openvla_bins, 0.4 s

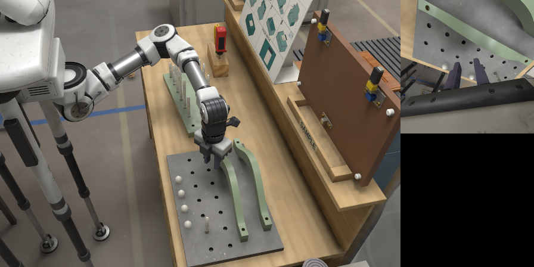R 38 92 1186, 0 69 73, 77 46 -44, 28. Camera 1079, 0 -69 -72

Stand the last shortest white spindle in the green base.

121 188 80 128 128 128 65
